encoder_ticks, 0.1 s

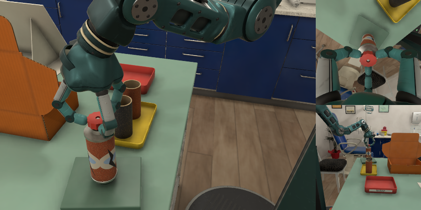R joints -73 30 80 -23 -78 -145, 271 481 1019, 0 0 -100, -80 -60 0, 38, tips 0 -27 137, 24 14 136, -23 14 136. Torso joints 834. Base. Camera -33 720 1320, 48 -67 -56, -80 -60 4
1217,2392,2962,1788,1165,393,38,0,-27,137,24,14,136,-23,14,136,834,0,0,2048

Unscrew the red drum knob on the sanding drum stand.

1190,2449,2857,1640,1045,699,39,0,-26,136,24,14,135,-23,14,136,834,0,0,2048
